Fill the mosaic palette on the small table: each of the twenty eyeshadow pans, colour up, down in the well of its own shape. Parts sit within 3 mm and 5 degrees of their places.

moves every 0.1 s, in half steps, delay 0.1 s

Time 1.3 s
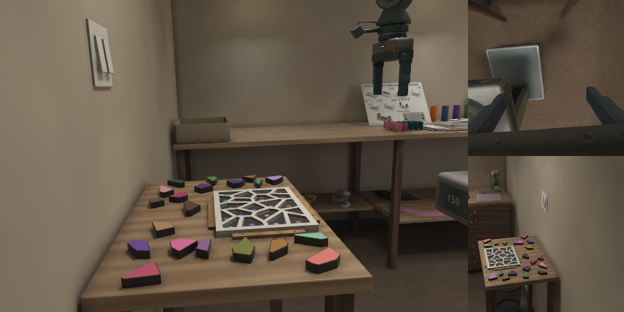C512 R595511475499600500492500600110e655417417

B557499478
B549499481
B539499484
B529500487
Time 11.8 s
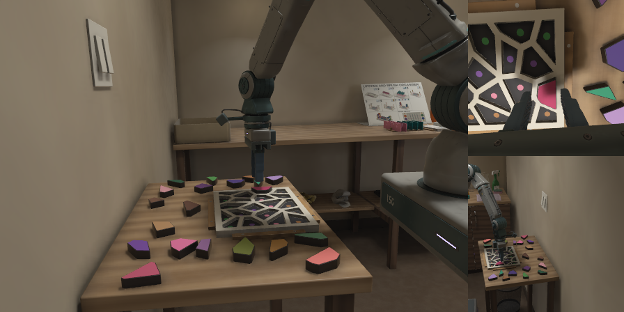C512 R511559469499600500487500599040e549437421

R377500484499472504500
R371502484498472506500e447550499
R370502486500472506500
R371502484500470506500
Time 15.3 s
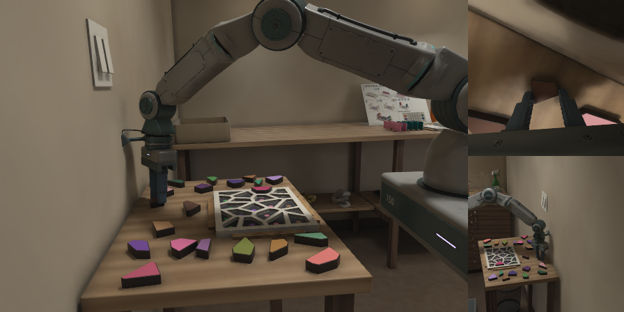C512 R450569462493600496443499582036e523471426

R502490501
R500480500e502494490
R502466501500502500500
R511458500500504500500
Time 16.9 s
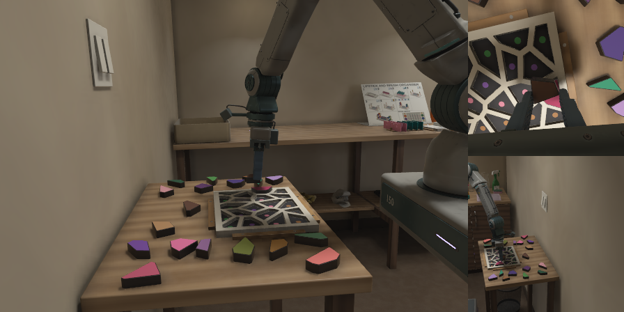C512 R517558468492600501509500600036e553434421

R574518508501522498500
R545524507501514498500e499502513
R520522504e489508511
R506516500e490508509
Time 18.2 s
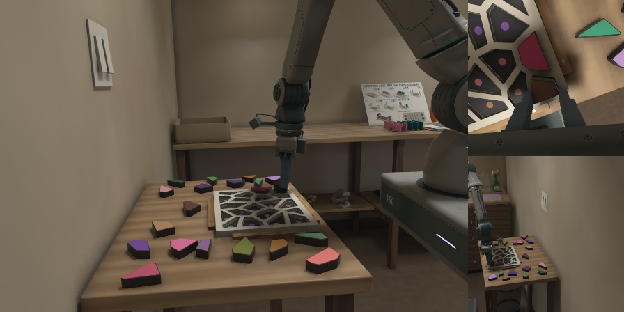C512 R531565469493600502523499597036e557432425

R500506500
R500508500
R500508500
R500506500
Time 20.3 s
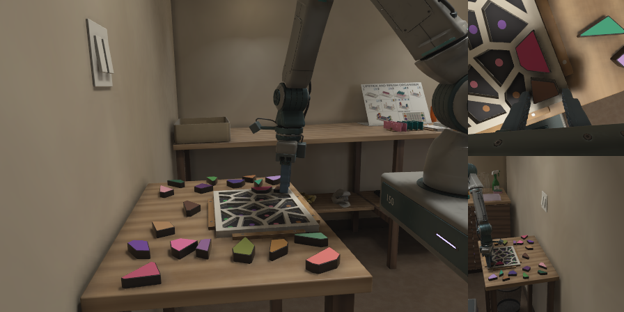C512 R531567469493600502523499597044e555434427

R484460502500488500500
R459464506500472500500
R433474506499452497500
R404488510500432496500
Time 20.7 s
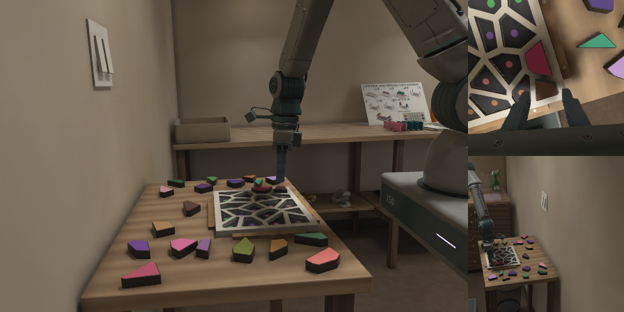C512 R527560470492600502513499599044e558431424

R385498513499416497500
R376502516501410498500
R373502517501408498500e441554524
R372500515501408498500
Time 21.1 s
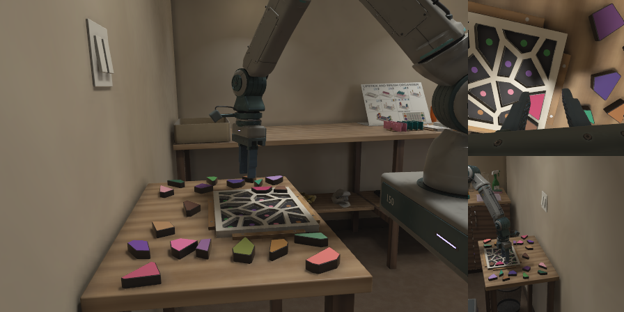C512 R504558473496600498456500590044e549439428

R372502515503408499500
R374502520504408501500
R375502518502410501500
R384502517502418501500
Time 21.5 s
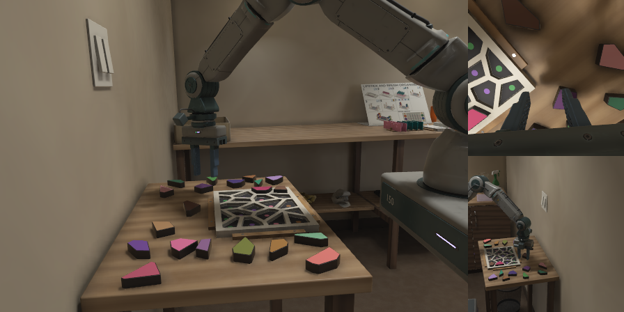C512 R476558477499600498409500541044e536453435

R400504515503428503500
R427504510503448503500
R454504508501468503500
R478504502499484502500
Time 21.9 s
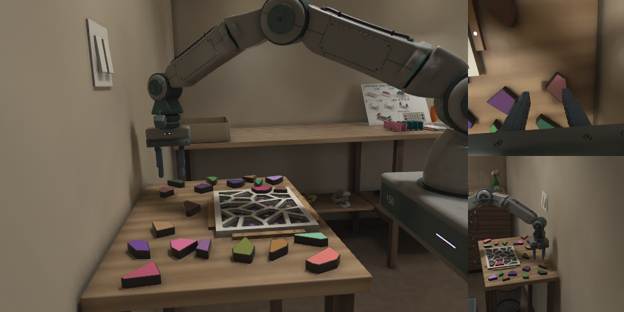C512 R455559480500600500401500490044e528470441

R493502502
hold
hold
R500508500502500501504
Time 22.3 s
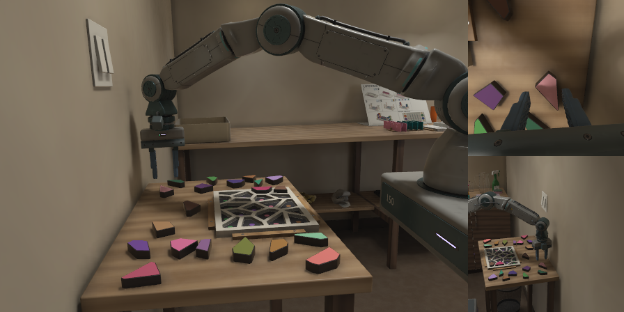C512 R452559480500600499402500483044e526474443

R500516500
R500526500
R500532500
R501532498
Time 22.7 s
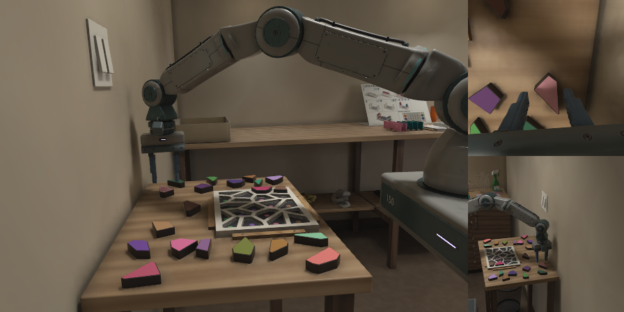C512 R452563480500600500402500482048e526475443

R501528498
R500520500
R500514500
hold
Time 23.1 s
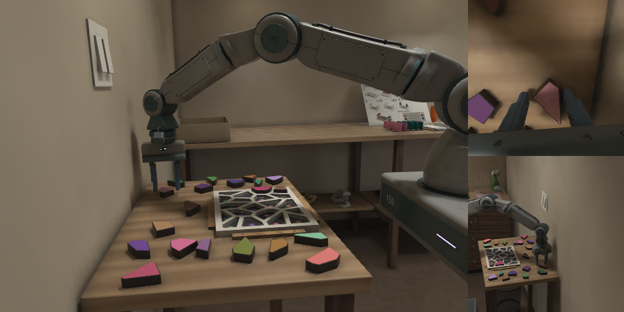C512 R452569480500600500402500482048e525477443

R500502500
hold
hold
R500500500500500500482
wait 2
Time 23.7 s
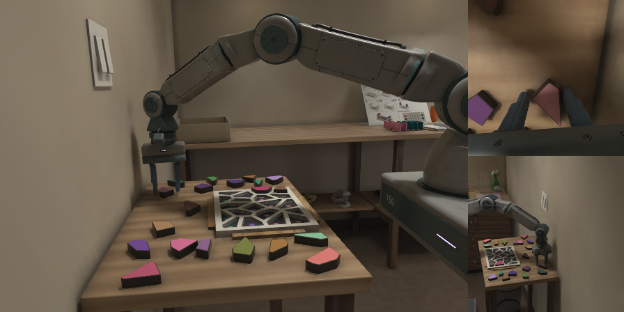C512 R452569480500600500402500482046e525478443

hold
R500496500
R500486500
R501474498e500488489
R503460497
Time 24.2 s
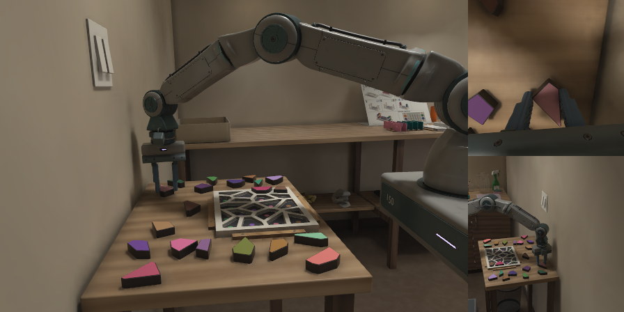C512 R452568480500600500402500482036e525477443

R514456486500506500500
R533464470500512500500
R556478451501518498500
R576490431501526498500
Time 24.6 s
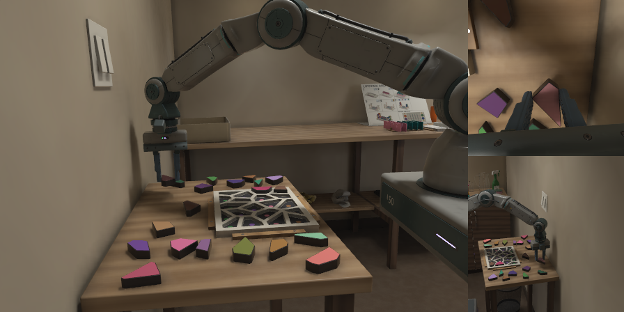C512 R457560476499600500401499488036e529464437

R590496419499530497500
R596498413498532499500
R597498411501534498500
R599498412501534498500
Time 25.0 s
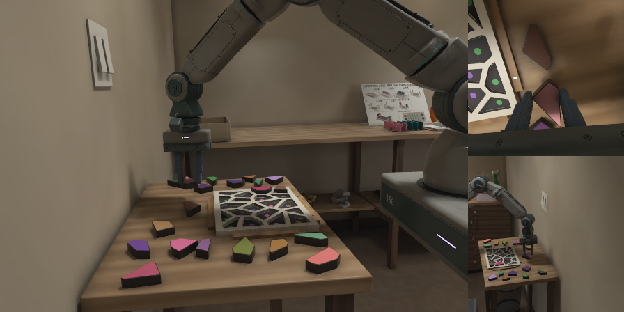C512 R473559461499600500400499508036e537450428

R599498412501534498500
R599500412499534497500e553448441
R597500411499532497500e555454442
R599500412501532498500
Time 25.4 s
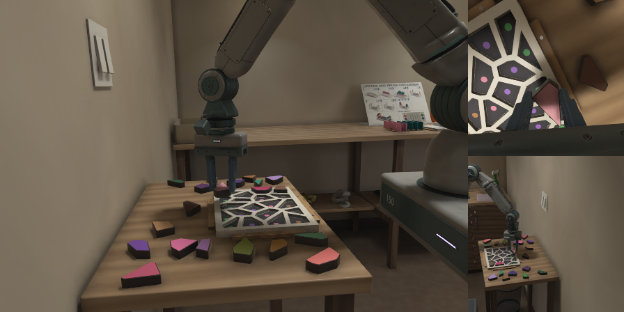C512 R494559441499600500406499533036e549437415

R594500419501532498500
R583504425500528500500
R564512441498522499500
R542522463499514497500
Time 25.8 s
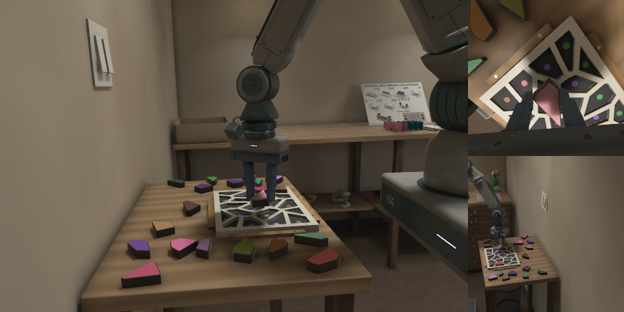C512 R514559423499600500416499554036e561429406

R522524481499508497500
R508520490500504500500
R503512497
hold
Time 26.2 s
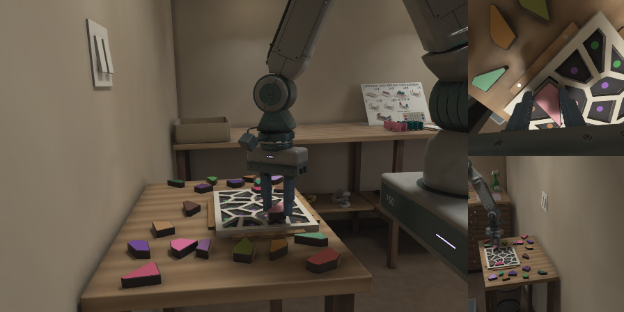C512 R520564418500600500420500560036e560429403

hold
hold
R497500501
R497502503
R497504503
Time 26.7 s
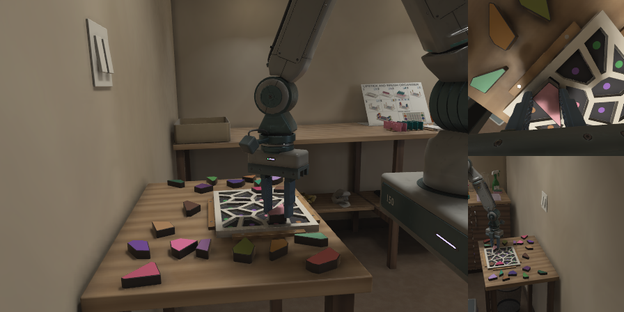C512 R520565418500600500420500560036e560429403

R499504502
R500504500
R500506500
R500508500
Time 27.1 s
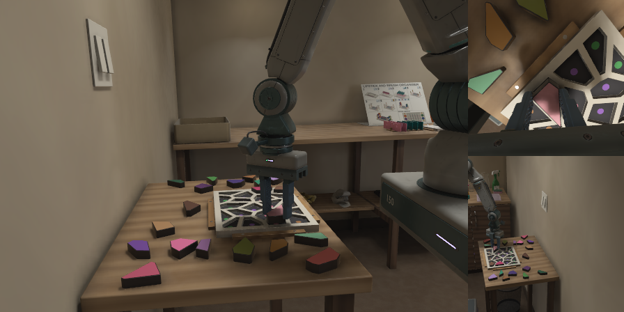C512 R519565418500600500420500560036e559430404

R500508500
R500508500
R500508500
R500506500
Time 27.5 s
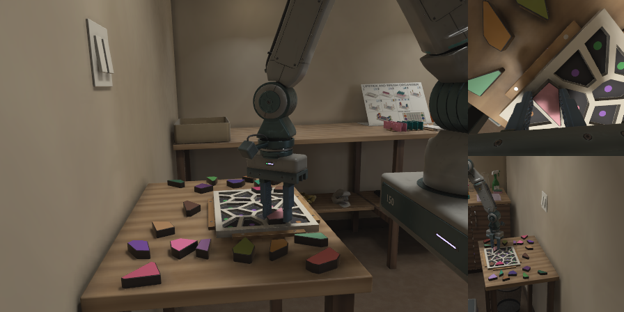C512 R519567418500600500420500560036e557431404

R500500500
hold
hold
hold
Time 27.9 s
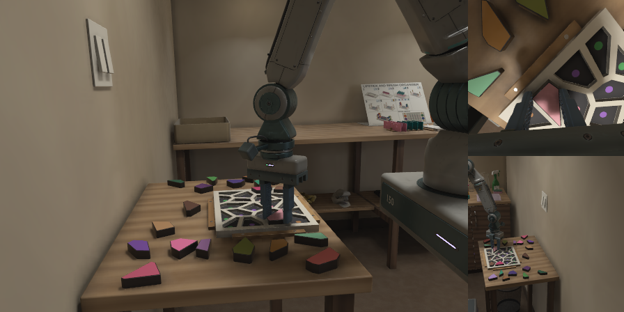C512 R520567418500600500420500560036e557431404

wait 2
R500500500500500500510
R500500500500500500508
hold
R500494500
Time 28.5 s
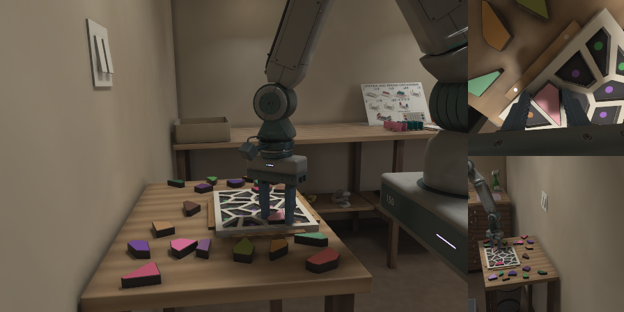C512 R519568418500600500420500560044e557431404

R500486500
R500474496
R498464489500504500500
R498464467500510500500
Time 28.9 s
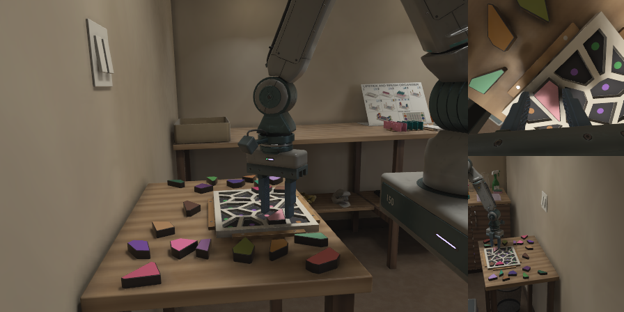C512 R519564418500600500420500560044e560430404

R497474441500518500500
R495486419500524500500
R493498407500526500500
R494504421500522500500
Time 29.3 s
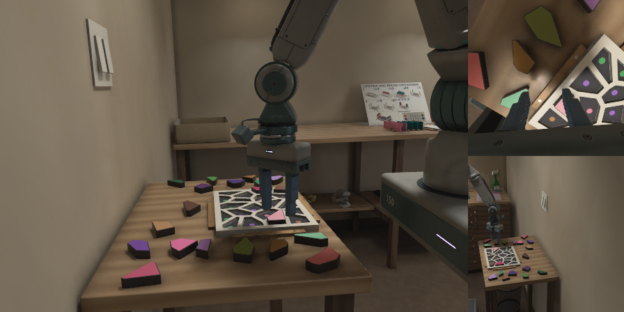C512 R518559401500600500431500573044e566427394

R495504447500516500500
R498502473
R500502489
hold
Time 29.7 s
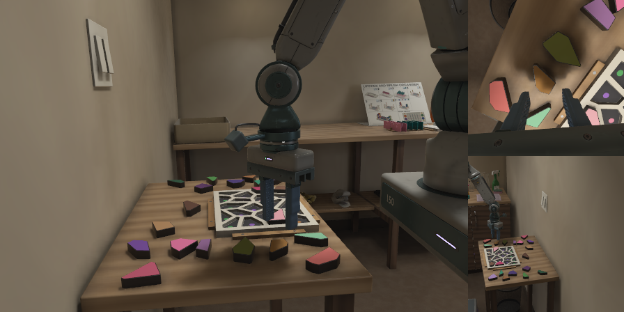C512 R517560394500600500437500577044e566428390

hold
hold
R499508502
R499518502
R499526502
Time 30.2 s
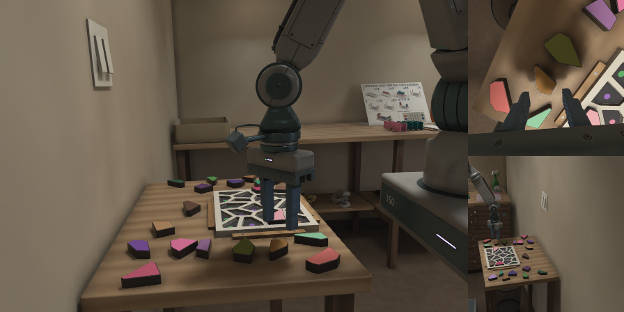C512 R517560394500600500437500577044e566429390

R500530500
R500530500
R500528500
R500520500
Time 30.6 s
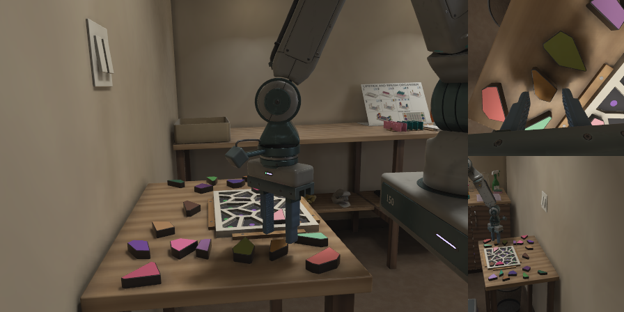C512 R517566394500600500437500577044e561432389

R500514500
hold
R500502500
hold
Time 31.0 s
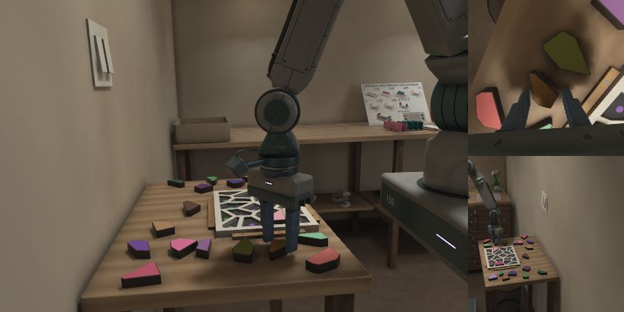C512 R517570394500600500437500577044e558433389

hold
R500500500500502500483
hold
hold
hold
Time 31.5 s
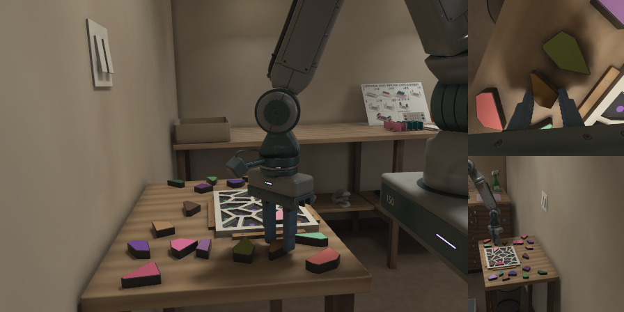C512 R517570394500600500437500578034e558433389

R500496500
R500486500
R501474503
R502460507500502500500
R505458521501516498500e535480505
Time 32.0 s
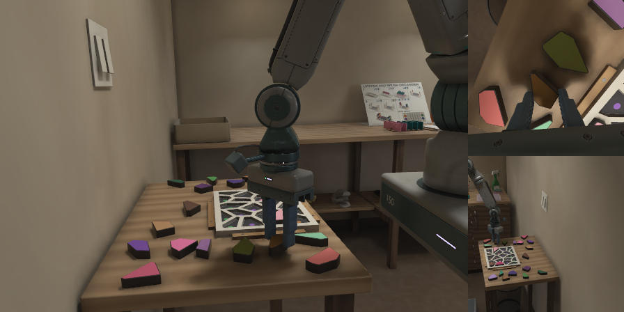C512 R517567394499600500437500578034e560432389

R507464543501534498500e529482509
R511476575500554500500e517486522
R517490605500574500500e503492531
R520498624500588500500e491498535
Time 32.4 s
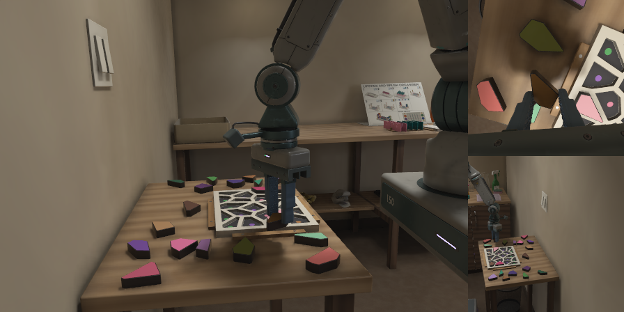C512 R519559406500600500464500593034e566428394

R522500631500594500500e482502534
R523500633500596500500
R523500633503596499500
R522502626503590499500
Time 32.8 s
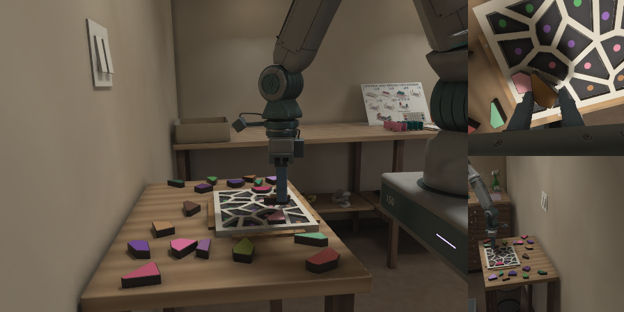C512 R524559430500600499524501597034e563428400

R518506612500580500500
R516514590500564500500
R511522560501542498500
R505524530503522499500
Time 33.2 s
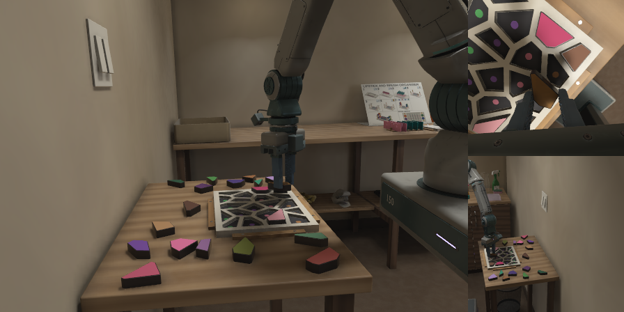C512 R528561454500600499575501566034e555432409

R500520511502510501500
R501510503
R500504500
hold
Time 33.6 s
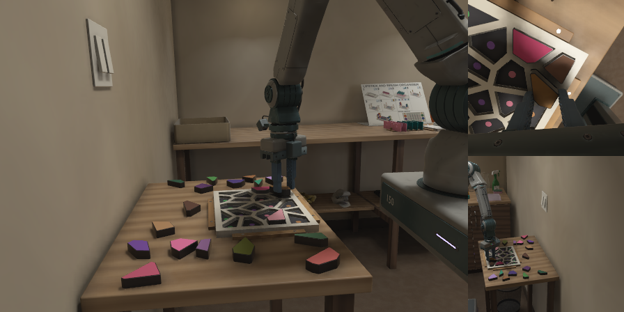C512 R529565458500600500582500558034e551435411

hold
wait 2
R501500498500498500500
R501504498
R500508500
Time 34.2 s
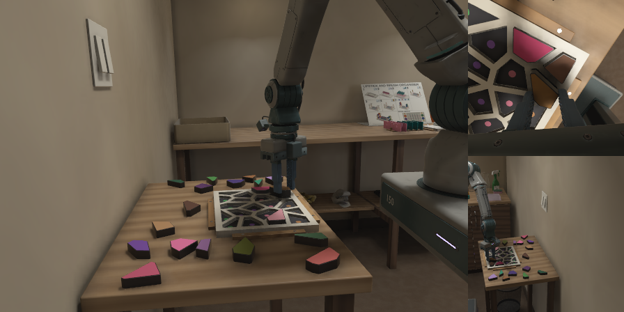C512 R529565458500600500581500559034e551435411

R500510500
R500510500
R502508501
R502508501
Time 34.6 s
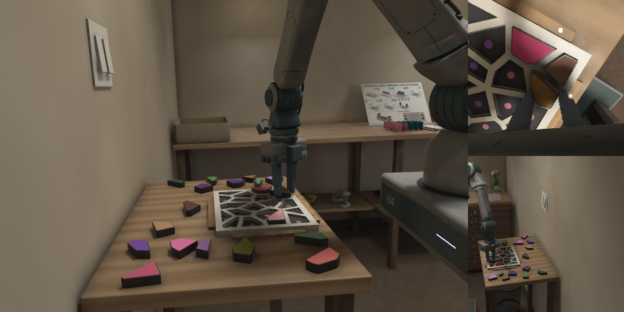C512 R529567458500600500581500559034e549436412

R500506500
R500504500
R500500500
hold
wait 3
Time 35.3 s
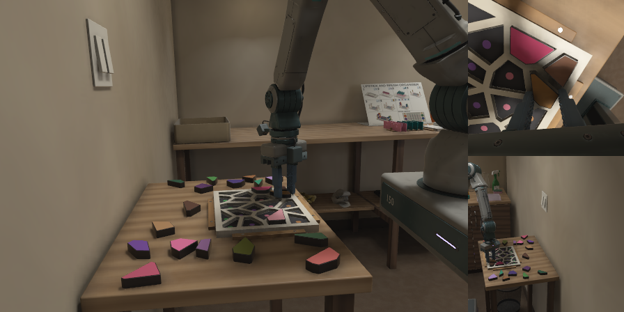C512 R529568458500600500581500559034e549437413

hold
R500500500500500500510
R500500500500500500508
hold
hold
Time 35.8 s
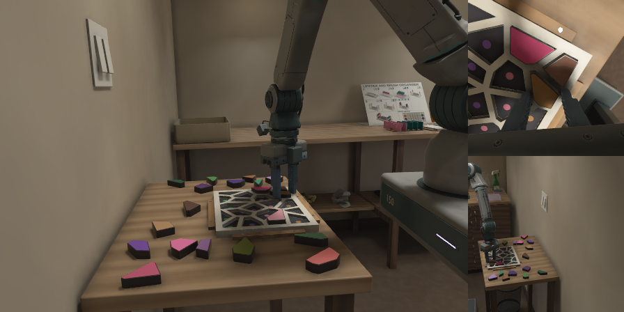C512 R529568458500600500581500559042e549437413

R500496500
R500488500
R499476504500502500500
R496464509500508500500
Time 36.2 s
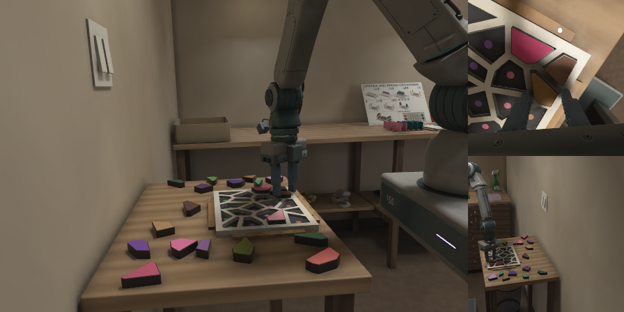C512 R529566458500600500581500559042e550436412

R489462528500518500500
R480470552500536500500
R470482578500556500500
R458494602500572500500
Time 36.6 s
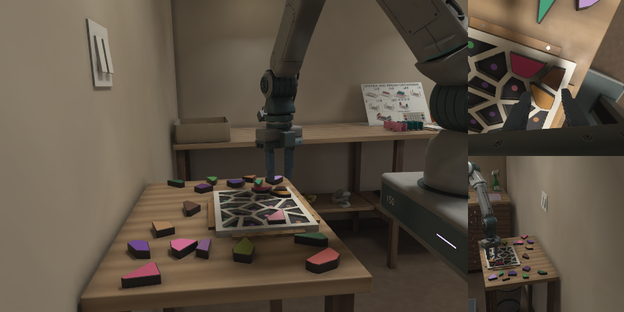C512 R526559466500600500591500541042e551435411

R456502612500576500500
R459506606500572500500e435570541
R467506584500560500500
R476506555500540500500
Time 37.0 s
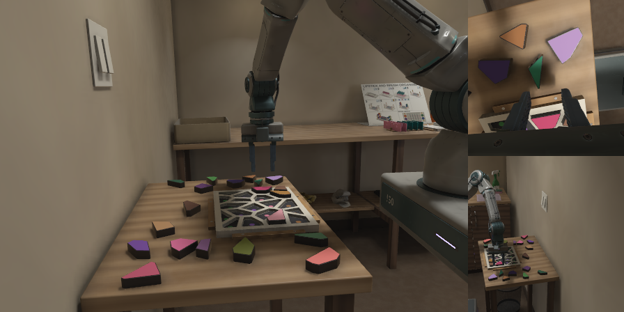C512 R518559489500600500599500489042e537448419

R488504532502522501500
hold
R499498502
R500498500500500500500
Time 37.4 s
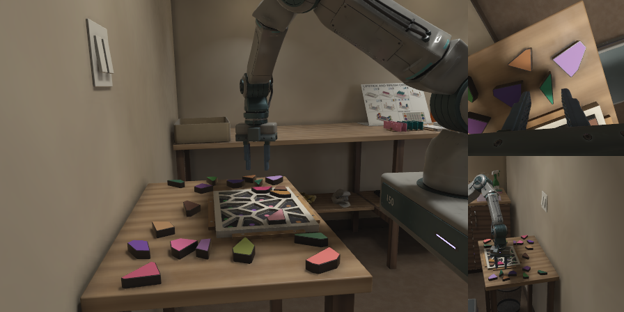C512 R515560495500600500597500474042e533454423

R500500500
hold
hold
R500508500500500500490
R500518500
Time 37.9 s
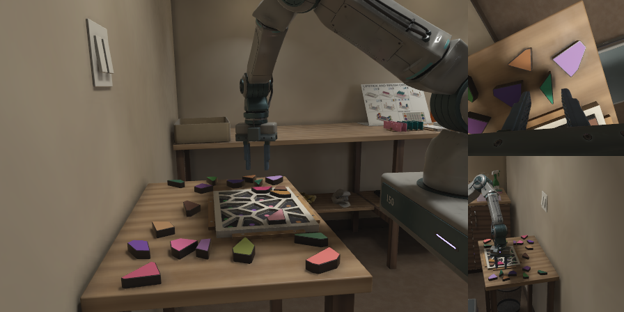C512 R515560495500600500597500474041e533454423

R499526502
R499530502
R500530500
R502528501
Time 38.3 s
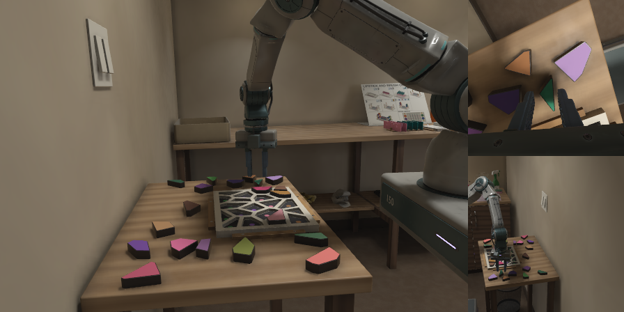C512 R515565495500600500597500474032e531456424

R502520501
R500514500
hold
hold
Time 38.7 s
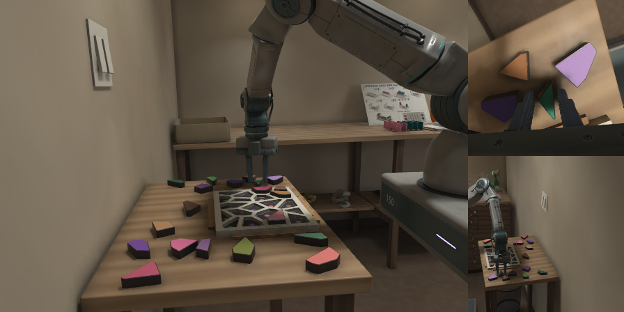C512 R515569495500600500597500474032e530459426

hold
R500500500500500500482
hold
hold
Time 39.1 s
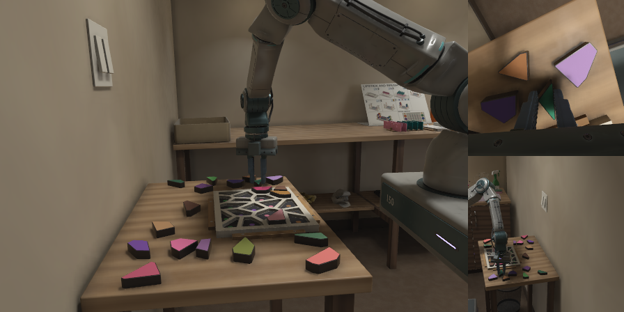C512 R515569495500600500597500474021e530459426

hold
R500496500
R500488500500500500504
R498474499500498500500
R499460497500496500500
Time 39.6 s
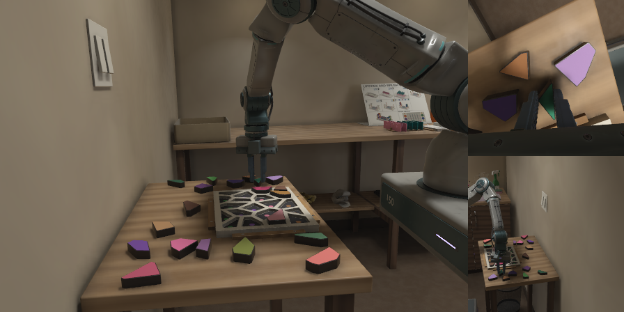C512 R515568495500600500597500474021e530458426

R497458490500486500500
R495466481500472500500e516474481
R490478466500452500500e517474479
R484490453500432500500e521472480
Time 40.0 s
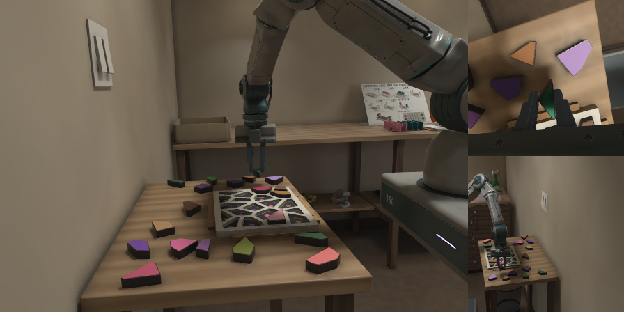C512 R514560492500600500599500490021e534453423

R485498445498418499500e524470483
R482500441498414499500e525470484
R483500440499412502500e525472486
R483498440499412502500
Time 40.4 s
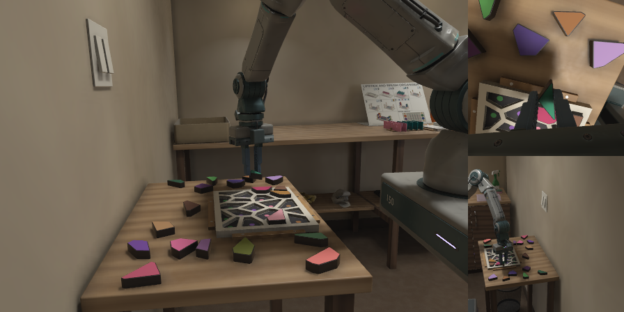C512 R510559480500600500588500548021e539446419

R483498440500412500500
R481500439500412500500
R481500439498412499500
R482500441498412499500
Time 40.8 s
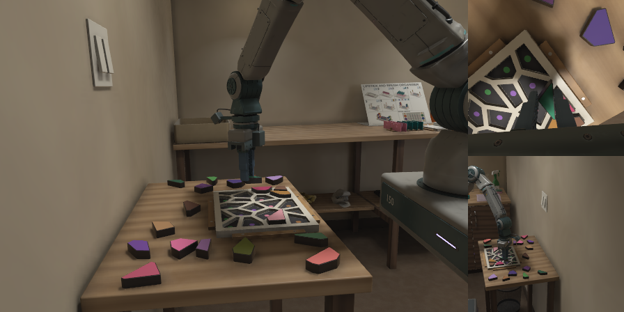C512 R506559467500600500540500592021e544441416

R482500441499412502500
R481498439499412502500
R483498438500412500500e513490490
R481500439500412500500e509492488
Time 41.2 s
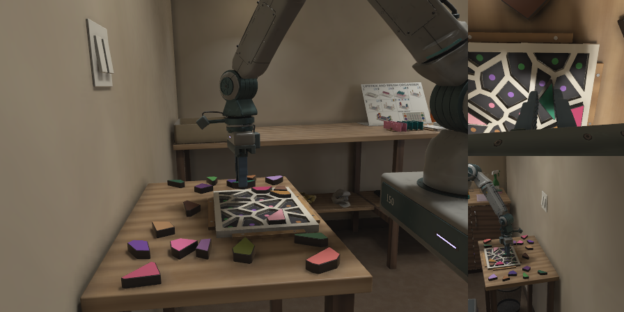C512 R502559454500600500475500597021e548437416

R481500439500412500500e508494495
R482500441500412500500e507494498
R482500441497412501500e507494498
R481500439497412501500
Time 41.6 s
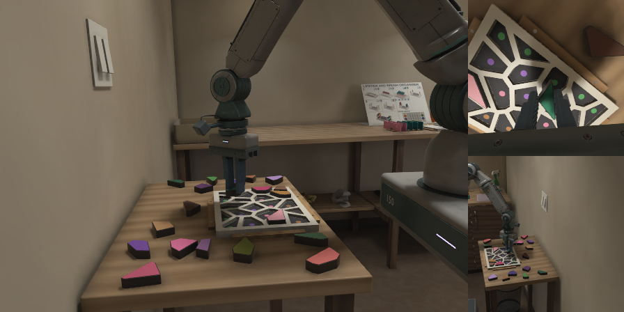C512 R498559441500600500421500561021e550436414

R484502442499418502500
R485504449500426500500
R489512461500442500500
R493522474500462500500
